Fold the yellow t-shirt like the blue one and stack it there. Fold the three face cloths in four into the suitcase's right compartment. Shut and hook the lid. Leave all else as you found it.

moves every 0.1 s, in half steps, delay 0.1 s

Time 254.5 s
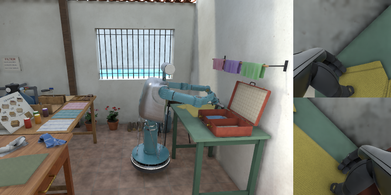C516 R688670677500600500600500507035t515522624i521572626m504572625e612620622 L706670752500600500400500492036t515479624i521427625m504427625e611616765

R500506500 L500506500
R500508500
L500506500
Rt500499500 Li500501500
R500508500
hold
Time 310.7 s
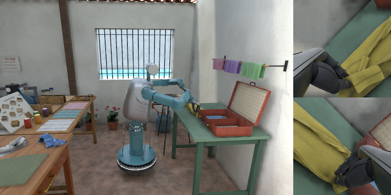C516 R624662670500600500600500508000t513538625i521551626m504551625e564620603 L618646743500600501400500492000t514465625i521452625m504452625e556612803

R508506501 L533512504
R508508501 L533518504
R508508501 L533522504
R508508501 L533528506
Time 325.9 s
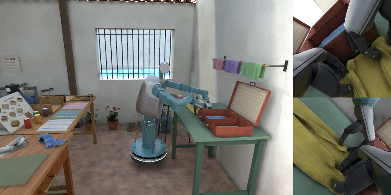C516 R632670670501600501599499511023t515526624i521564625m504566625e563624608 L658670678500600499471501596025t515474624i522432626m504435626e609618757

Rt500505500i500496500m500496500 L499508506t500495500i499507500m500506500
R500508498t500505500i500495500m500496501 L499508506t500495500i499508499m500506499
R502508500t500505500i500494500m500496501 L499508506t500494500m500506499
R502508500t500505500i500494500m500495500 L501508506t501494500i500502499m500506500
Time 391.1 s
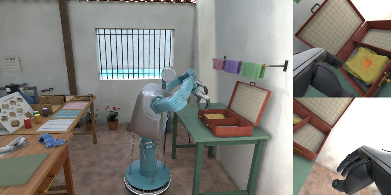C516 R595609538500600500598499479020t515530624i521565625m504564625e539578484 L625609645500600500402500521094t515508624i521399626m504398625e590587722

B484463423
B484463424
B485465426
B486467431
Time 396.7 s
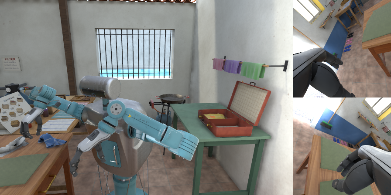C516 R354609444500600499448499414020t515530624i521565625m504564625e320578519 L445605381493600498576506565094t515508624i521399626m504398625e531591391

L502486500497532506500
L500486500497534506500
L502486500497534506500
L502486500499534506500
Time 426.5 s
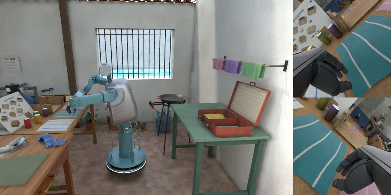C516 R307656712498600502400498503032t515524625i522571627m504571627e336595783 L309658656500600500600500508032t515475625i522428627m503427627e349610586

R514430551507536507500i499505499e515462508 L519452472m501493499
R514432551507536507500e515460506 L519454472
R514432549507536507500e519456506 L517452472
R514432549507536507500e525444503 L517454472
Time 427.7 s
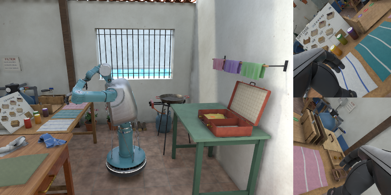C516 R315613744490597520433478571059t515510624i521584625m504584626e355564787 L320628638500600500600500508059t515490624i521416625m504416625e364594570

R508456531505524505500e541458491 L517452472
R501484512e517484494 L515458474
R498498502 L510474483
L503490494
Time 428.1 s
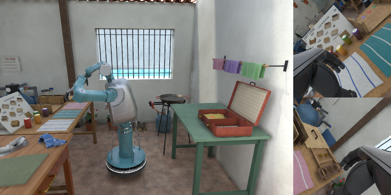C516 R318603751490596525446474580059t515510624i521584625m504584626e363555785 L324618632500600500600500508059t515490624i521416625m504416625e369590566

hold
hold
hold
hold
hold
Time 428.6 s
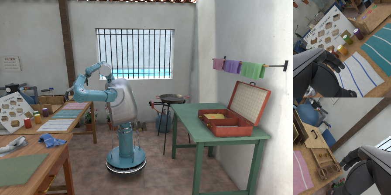C516 R317603751490596525446474580059t515510624i521584625m504584626e364555785 L324617631500600500600500508059t515490624i521416625m504416625e370590566

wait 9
R494494487500486502500 L496488497499500506500
R489486475501472506500 L493474493497500512500
R486482469501466508500 L493466491498500514500
R486482469501466508500 L491466491498498514500
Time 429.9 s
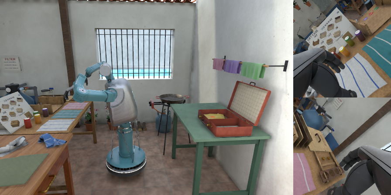C516 R316602748486596524439472574059t515510624i521584625m504584626e364555786 L323615630496600499600504508059t515490624i521416625m504416625e370589565

R486482469501466508500e494514513 L491468491498498514500
R486482471501466508500e488522516 L491470491498498516500
R486484471501466508500e492520517 L491468493498500516500
R484484472501466508500e492522513 L491468493498500514500
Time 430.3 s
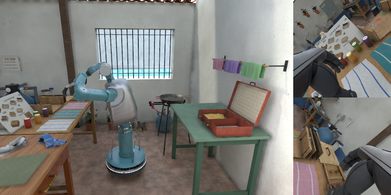C516 R313598742475595520424468557059t515510624i521584625m504584626e363558788 L321608628485599498598515509059t515490624i521416625m504416625e372587565

R484482472501466508500e490526517 L491468491498498514500
R484484472501466506500e486530518 L491470491498498514500
R486484471501466508500e486532516 L493468493498498516500
R486484471501466508500e488532518 L493468493498500516500
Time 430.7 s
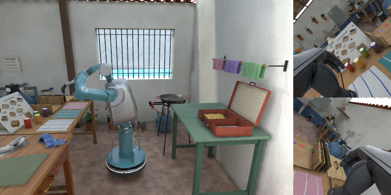C516 R309594736466593514414463536059t515510624i521584625m504584626e361563792 L318601627475597496596525510059t515490624i521416625m504416625e374586564

R484484472501466508500e488532516 L491470491498500514500
R484482472499468508500e492528515 L491468491500498514500
R484482472501468508500e492528515 L491468493500498516500
R484482472501466508500e492530515 L491470491498498516500
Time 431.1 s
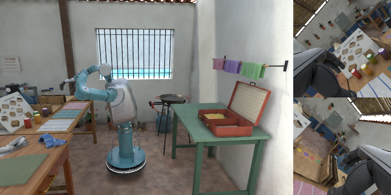C516 R305591729458591506411458514059t515510624i521584625m504584626e359569795 L316594625464593495593536510059t515490624i521416625m504416625e375585564

R484484472501466508500 L491470491498500514500
R485484474501468506500 L491472493498500514500
R490490483499480504500 L495482495
R495496495498492502500 L498494498
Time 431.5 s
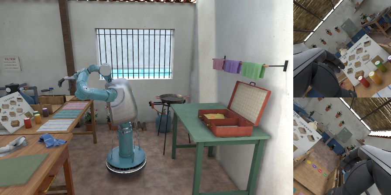C516 R302587723453588496412453492060t515510624i521584625m504584626e358574797 L314587623454589494588546510059t515490624i521416625m504416625e377584563

R500500500
hold
hold
B500500497
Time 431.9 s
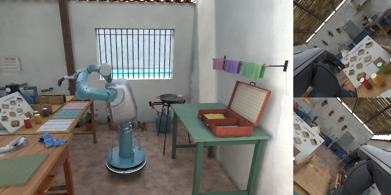C516 R301586722452588494413452489060t515510624i521584625m504584626e358575798 L314586623453588494587547510059t515490624i521416625m504416625e377584563

B500500492
B500500485
B499500479
B499500474
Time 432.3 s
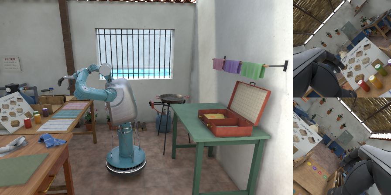C516 R302586727452588495413452492060t515510624i521584625m504584626e361575800 L312586627453588496588547507059t515490624i521416625m504416625e374584564

B499500468
B500500462
B500499457
B499499452
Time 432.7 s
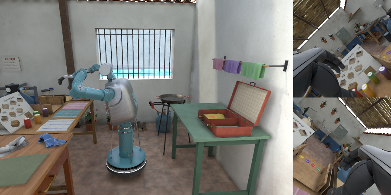C516 R308586740452588500412452501060t515510624i521584625m504584626e372575807 L306586640453588501588547498059t515490624i521416625m504416625e363584571

B499499447
B499499443
B499499439
B499499435
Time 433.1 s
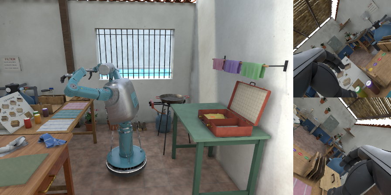C516 R318586762453588508414452516060t515510624i521584625m504584626e392575816 L300586663453588508587547483059t515490624i521416625m504416625e345584585

B499500431
B499500427
B499499424
B499498422
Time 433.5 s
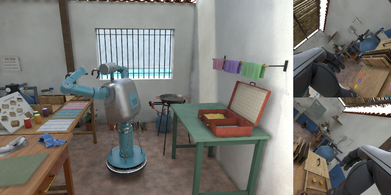C516 R338586786456588518419452534060t515510624i521584625m504584626e421575823 L299586694456588518581547465059t515490624i521416625m504416625e326584607

B498499421
B498499419
B499499417
B499499416
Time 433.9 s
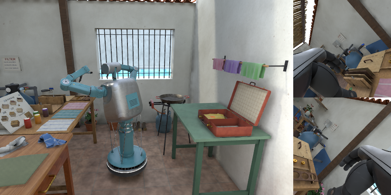C516 R366586807461588529430452553060t515510624i521584625m504584626e455575823 L305586728462588528570547446059t515490624i521416625m504416625e310584637

B499499416
B498499416
B498499416
B499499417
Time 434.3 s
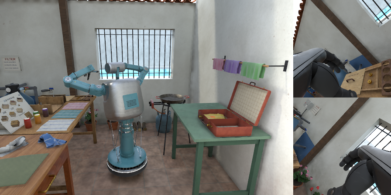C516 R399586822470588538446452569060t515510624i521584625m504584626e490575815 L321586761471588537554547430059t515490624i521416625m504416625e302584671

B499499419
B499499421
B499499422
B499499425
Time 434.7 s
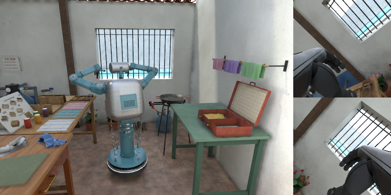C516 R434586828480588544465452580060t515510624i521584625m504584626e520575798 L343586788481588543535547419059t515490624i521416625m504416625e303584706

B498499428
B498499431
B499499435
B500499439
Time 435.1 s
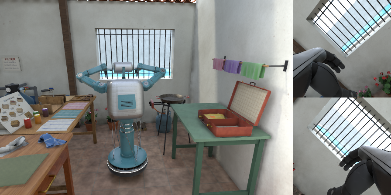C516 R466586825490588547483452586060t515510624i521584625m504584626e543575777 L368586806491588546516547413059t515490624i521416625m504416625e311584736

B499499443
B499500448
B499500453
B499499458
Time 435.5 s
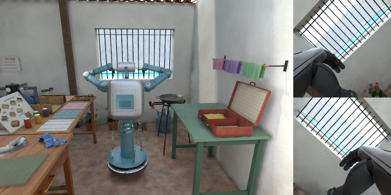C516 R489586819498588548498452588060t515510624i521584625m504584626e558575757 L389586817499588547501547412059t515490624i521416625m504416625e322584758

B500499463
B500500469
B500500475
B499500480
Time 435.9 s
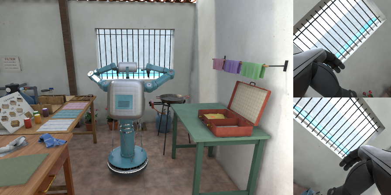C516 R503586813504588548508452587060t515510624i521584625m504584626e565575743 L404586821504588547492547412059t515490624i521416625m504416625e331584771

B499500486
B500500492
hold
hold
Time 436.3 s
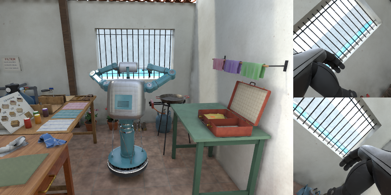C516 R508586810505588548511452587060t515510624i521584625m504584626e568575737 L409586822506588547489547413059t515490624i521416625m504416625e335584776

hold
hold
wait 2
B500500497
B501499492
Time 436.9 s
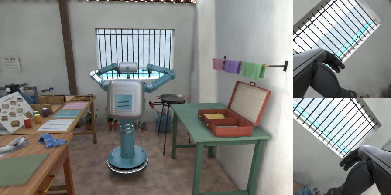C516 R508586810506588548511452587060t515510624i521584625m504584626e568575737 L408586823506588547489547413059t515490624i521416625m504416625e335584776

B501498485
B501497478
B502496471
B502495464
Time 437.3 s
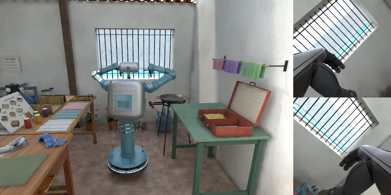C516 R514586808508588547514452587060t515510624i521584625m504584626e570575732 L415586824508588547485547413059t515490624i521416625m504416625e339584781

B503495458
B503494452
B503493447
B503493442
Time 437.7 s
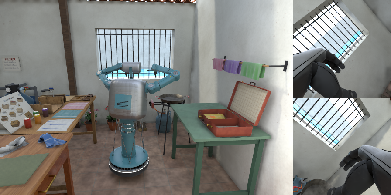C516 R531586799513588546525452584060t515510624i521584625m504584626e578575716 L435586827513588545474547416059t515490624i521416625m504416625e355584793

B504492437
B504491432
B504491429
B505491426
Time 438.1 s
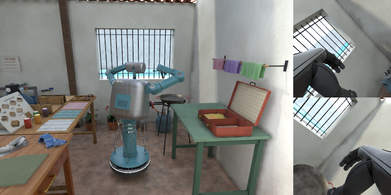C516 R554586781522588543541452578060t515510624i521584625m504584626e584575690 L465586827522588542458547422059t515490624i521416625m504416625e380584809

B505490423
B505489420
B504489418
B504490417
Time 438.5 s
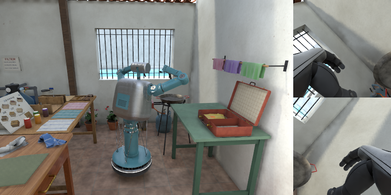C516 R578586753531588536558452566060t515510624i521584625m504584626e586575658 L502587819531588536441547434059t515490624i521416625m504416625e415584821

B505490417
B505489418
B505489418
B505489419
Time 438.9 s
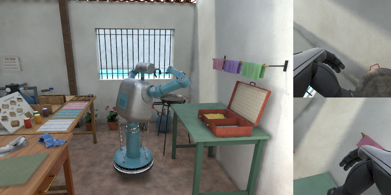C516 R595586717539588527573452549060t515510624i521584625m504584626e579575624 L539587800539588527427547451059t515490624i521416625m504416625e455584825

B505490421
B504490424
B504491427
B504491430
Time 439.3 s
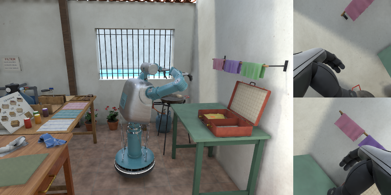C516 R602586680545588517583452530060t515510624i521584625m504584626e564575594 L568587774544588516417547470059t515490624i521416625m504416625e493584819

B504492434
B504492438
B504493443
B503493449
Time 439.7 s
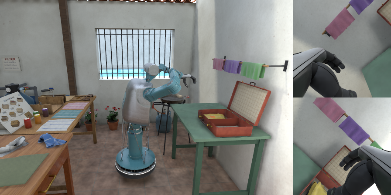C516 R601586649547588507587452512060t515510624i521584625m504584626e546575572 L587586748547588507413547488059t515490624i521416625m504416625e523584807

B502494454
B502495460
B502496467
B502497474
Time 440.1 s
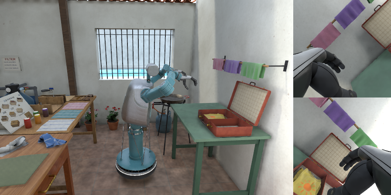C516 R597586627548588500588452500060t515510624i521584625m504584626e531575559 L597586727547588500412547501059t515490624i521416625m504416625e542584794

B502498480
B501498486
hold
hold
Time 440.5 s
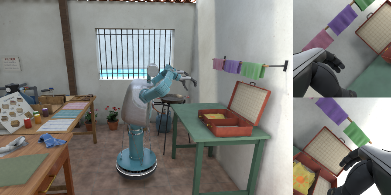C516 R594586617548588497588452494060t515510624i521584625m504584626e524575554 L601586717547588497412547507059t515490624i521416625m504416625e550584788

hold
hold
hold
hold
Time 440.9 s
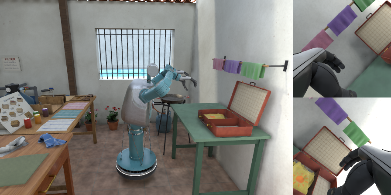C516 R594586617548588497588452494060t515510624i521584625m504584626e524575553 L600586717547588497412547507059t515490624i521416625m504416625e550584788

hold
B502499501
B509494506
B521487513
B534480520
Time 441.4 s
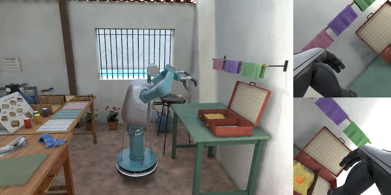C516 R596586617548588497588452495060t515510624i521584625m504584626e526575553 L602586717548588497412548506059t515490624i521416625m504416625e550584788

B544475526
B549472529
B549472529
B544475527
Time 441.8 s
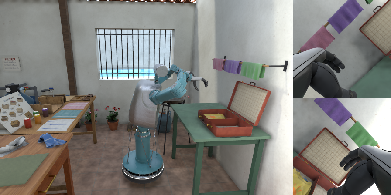C516 R620586615548588501588452502060t515510624i521584625m504584626e552575546 L618586715547588501412547499059t515490624i521416625m504416625e559584782

B535480522
B524486515
B511494507
hold
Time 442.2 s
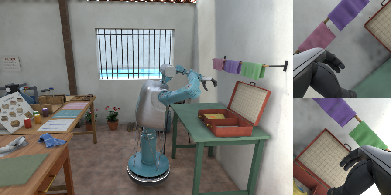C516 R638587616547588504588452507060t515510624i521584625m504584626e577575542 L629587715547588504412547493059t515490624i521416625m504416625e568584778

hold
hold
hold
hold
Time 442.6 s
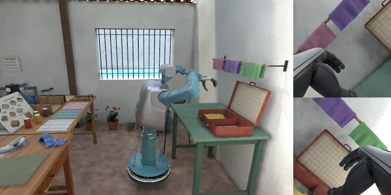C516 R637586616548588504587452507060t515510624i521584625m504584626e577575542 L628586716547588504412547493059t515490624i521416625m504416625e568584778

hold
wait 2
L529482486501500488500t500494500i500505500m500504500
L559464471503500473500t500488500i500510500m500510500
L572456463504500467500t500487500i500512500m500512500
